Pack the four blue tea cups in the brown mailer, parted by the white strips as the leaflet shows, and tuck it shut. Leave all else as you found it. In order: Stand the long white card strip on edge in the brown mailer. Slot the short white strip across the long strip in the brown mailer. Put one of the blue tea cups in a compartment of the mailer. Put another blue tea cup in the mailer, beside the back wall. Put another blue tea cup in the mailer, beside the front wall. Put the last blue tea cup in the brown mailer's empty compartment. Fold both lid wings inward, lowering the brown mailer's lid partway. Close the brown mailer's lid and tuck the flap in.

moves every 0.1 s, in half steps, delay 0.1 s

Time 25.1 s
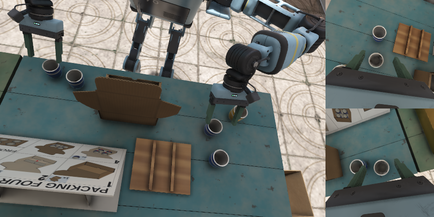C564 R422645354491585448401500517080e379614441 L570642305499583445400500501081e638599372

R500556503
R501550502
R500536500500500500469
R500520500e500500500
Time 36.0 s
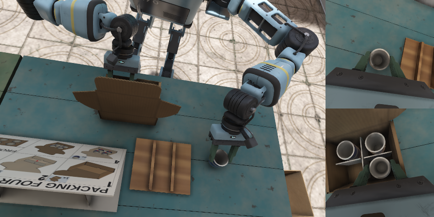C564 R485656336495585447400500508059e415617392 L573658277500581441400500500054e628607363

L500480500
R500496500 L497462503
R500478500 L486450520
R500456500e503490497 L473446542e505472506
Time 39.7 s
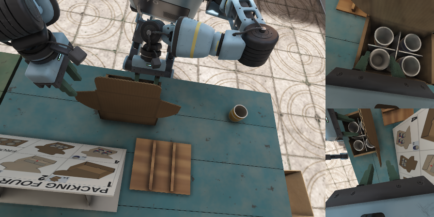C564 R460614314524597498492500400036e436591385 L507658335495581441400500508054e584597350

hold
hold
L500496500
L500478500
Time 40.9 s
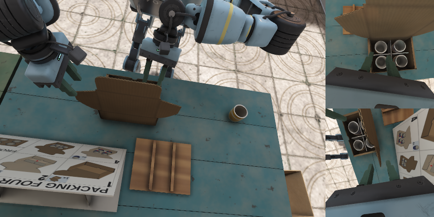C564 R460614314524597498492500400036e436591385 L512632331483585450408505540036e598587355

L527434458511564485500
L529440454511566485500
L528450453511566485500e498496501
L528468453511566485500e487498498
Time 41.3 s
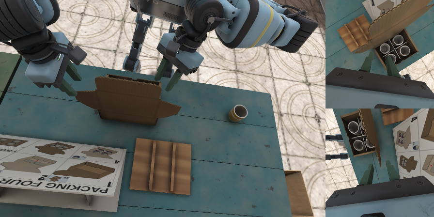C564 R460614314524597498492500400036e436591385 L518618323473590467434508574036e606587357

L527484458510566487500
L527502464510562487500
L528514468510558487500
L522516479508546491500
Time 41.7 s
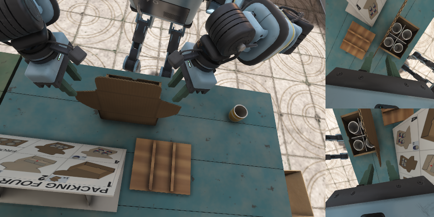C564 R460614314524597498492500400036e436591385 L525613312471595492483504599036e601588355

L513512491505530493500
L507506496500514497500
L502502499499504498500
hold
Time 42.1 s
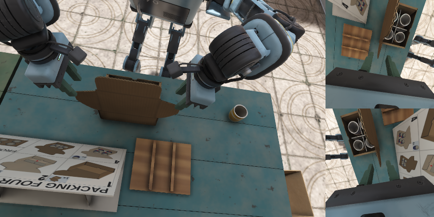C564 R460614314524597498492500400036e436591385 L528615309475597503508499600036e597589353

hold
R506524500 L494524500
R511546501 L489546499
R513556500502500499500 L486554499e503522495
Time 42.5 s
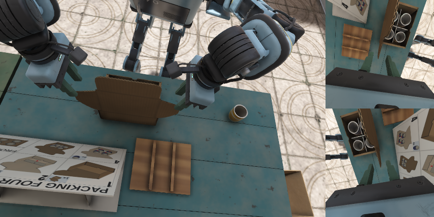C564 R461616314524597498492500400036e434592385 L528617309476597502509500600036e597590353

R513550500502500499464e482526500 L487546500500500500464e503514497
R508530501 L493528501
hold
hold
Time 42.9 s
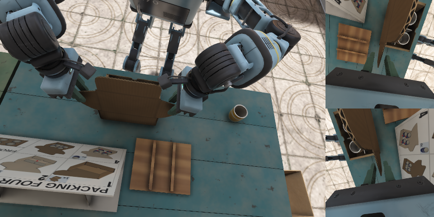C564 R463626314524597498491501400015e431598385 L525627309476597502509500600023e598594352

hold
hold
L500500500500498500500
R500500503500508500500 L500500503500490500500
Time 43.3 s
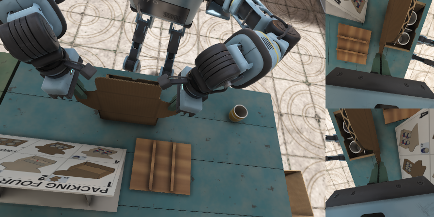C564 R463626314524597499492501400002e431598385 L525627309476597502508500600002e597594352

R501500507500520500500 L500500506498482501500
R503500513500534500500 L499500511498466501500
R504500517500548500500 L499500514498452501500
R506500519500556500500 L496500517498444501500
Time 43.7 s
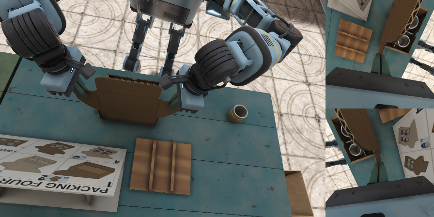C564 R463626315524597496481500402002e426599387 L525627310476597500498500600002e600594353

R508500519500558500500 L494500518498442501500e514486507
R511500517500558500500 L491500518498440501500e505480506
R513500515502560499500 L491500518500440500500e500480506
R516500515502560499500 L487498516500440500500e494480505
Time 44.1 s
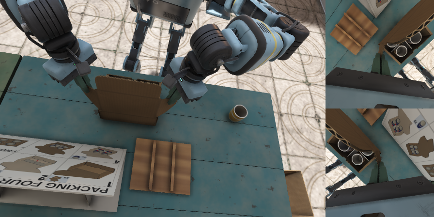C564 R465626319519597484438499421002e418601390 L524627314479597487452501588002e603591354

R517500514500560500500 L486498514498440501500
R518500511500560500500e501488502 L483500514498440501500
R519500510502558499500e507484499 L483500514498442501500
R519500510499556498500 L483500514495444504500
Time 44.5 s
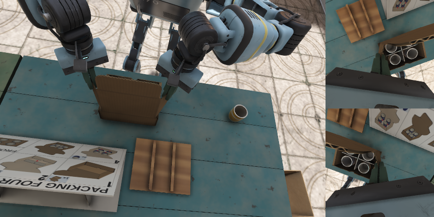C564 R468626322511597476412499452002e417600391 L522627317485597479421501562002e600587355

R519502513493554498500 L483502514491446505500
R517506517487546498500 L483506517484454506500
R514510520480536498500 L487508522478464505500
R511514525472524498500 L492514525471476506500
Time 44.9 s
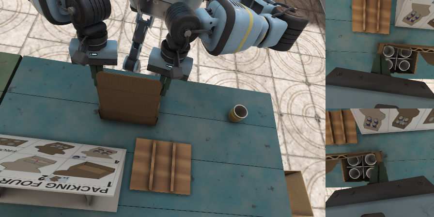C564 R472627324500594467400499496002e417599392 L518628321494595468402501520002e596584355

R508518528466512500500 L496518529463488506500e506484508
R506524532462504501500 L499522530459496504500
R504528533460500502500e461520525 L500528531456500504500e501494502
R505532530459500504500 L501532528456500504500
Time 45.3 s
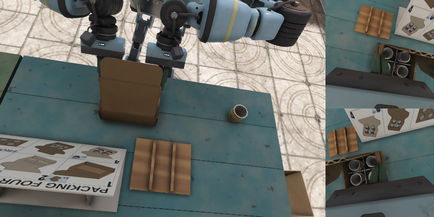C564 R473630329495585447400500508002e409602396 L517631326496585447400500508002e596581356

R503532529459500504500 L501532526456500504500
R504534523460498502500 L501534523457500502500
R504534520463498503500 L500534518459500501500
R502526514473498502500 L499526514469500500500
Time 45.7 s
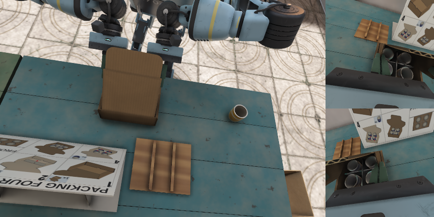C564 R474638336492559420400500509002e404610400 L518638333493560420400499508002e592583355

R503518510483498501500 L499518508480500501500e471508493
R504510505493498501500
R504504502500498500512
R503502500 L499502498
